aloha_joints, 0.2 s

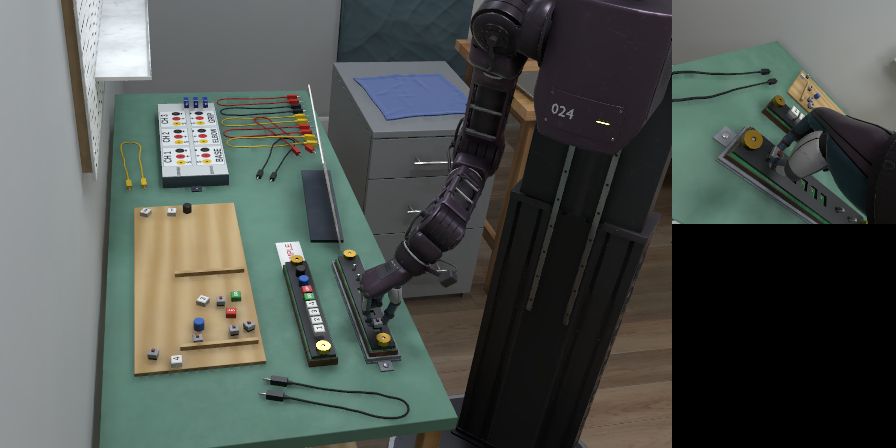R joints -25 8 -9 117 -28 -72 62, 300 -212 49, 0 0 -100, 71 -71 0, 5, tips 14 26 104, 14 49 106, 6 37 53, -9 36 47, -18 35 43. Torso joints 781. Base. Camera 1223 226 896, -73 -42 -54, -54 84 7
[-0.435, 0.147, -0.155, 2.038, -0.495, -1.249, 1.080, 0.06, 0.014, 0.026, 0.104, 0.014, 0.049, 0.106, 0.006, 0.037, 0.053, -0.009, 0.036, 0.047, -0.018, 0.035, 0.043, 0.781, 0.000, 0.000, 0.000]

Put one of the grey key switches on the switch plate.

[-0.416, 0.142, -0.152, 2.032, -0.478, -1.288, 1.060, 0.00, 0.016, 0.038, 0.101, 0.015, 0.037, 0.102, 0.006, 0.037, 0.053, -0.009, 0.037, 0.047, -0.018, 0.035, 0.043, 0.781, 0.000, 0.000, 0.000]
